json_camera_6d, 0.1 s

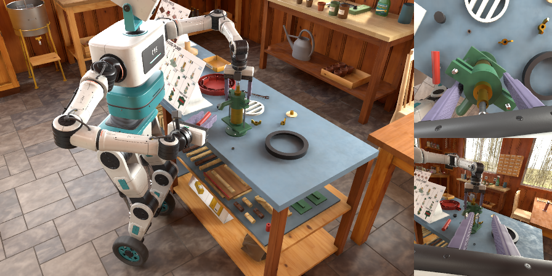R 2 -76 1290, 46 -41 79, 89 26 -38, 40. L 144 -180 1702, 1 81 59, 98 12 -18, 90. Base. Camera 1037, -1 -81 -59
{"right": {"position": [0.002, -0.076, 1.290], "rotation": [0.051, -0.875, -0.481, 0.888, 0.260, -0.379], "gripper": 0.040}, "left": {"position": [0.144, -0.180, 1.702], "rotation": [0.217, -0.576, 0.788, 0.976, 0.121, -0.180], "gripper": 0.090}, "base": [0.000, 0.000, 0.000]}

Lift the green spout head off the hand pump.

{"right": {"position": [0.002, -0.076, 1.290], "rotation": [0.051, -0.875, -0.481, 0.887, 0.261, -0.381], "gripper": 0.040}, "left": {"position": [0.144, -0.180, 1.702], "rotation": [0.217, -0.575, 0.789, 0.976, 0.121, -0.180], "gripper": 0.050}, "base": [0.000, 0.000, 0.000]}
